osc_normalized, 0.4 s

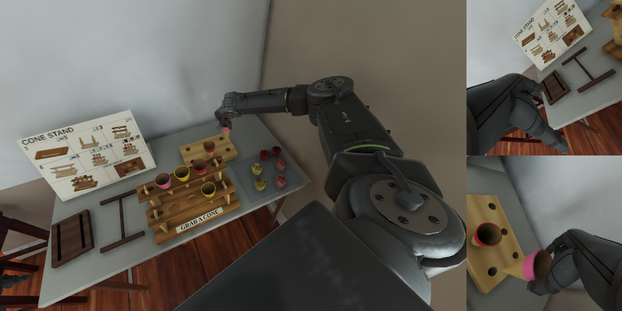R 633 -356 235, 4 -30 -95, 99 14 0, 31, tips 13 8 105, 12 68 106, 5 36 58, -8 34 52, -18 33 47. L 376 349 262, 0 0 -100, -100 0 0, 81, tips 13 10 103, 18 -89 104, 3 -89 105, -11 -90 102, -24 -88 86. Base. Head -34 52. Camera 116 -43 774, 51 -35 -78, -57 -82 0

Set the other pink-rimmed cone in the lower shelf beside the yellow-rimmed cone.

[-0.224, 0.336, 0.424, -0.004, -0.010, 0.277, 0.59, 0.000, 0.000, 0.000, 0.000, 0.000, 0.000, 0.000, 0.000, 0.000, 0.000, 0.000, 0.000, 0.000, 0.000, 0.000, 0.000, 0.000, 0.000, 0.000, 0.000, 0.000, -1.00, 0.000, 0.000, 0.000, 0.000, 0.000, 0.000, 0.000, 0.000, 0.000, 0.000, 0.000, 0.000, 0.000, 0.000, 0.000, 0.000, 0.000, 0.000, 0.000, 0.000]
